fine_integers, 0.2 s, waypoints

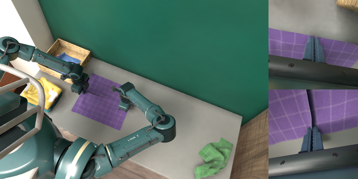R 447 -211 793, 0 0 -100, 100 3 0, 2. L 440 55 793, 1 -1 -100, 100 1 1, 2. Base. Camera -15 -396 1911, 46 15 -88, 39 -92 5
44712,-21143,79323,21911,22477,-40,201,43994,5525,79334,22072,22205,20,150,0,0,0

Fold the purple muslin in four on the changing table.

44615,-21141,80023,21917,22484,-85,0,43995,5625,80134,22077,22210,7,0,0,-3,0
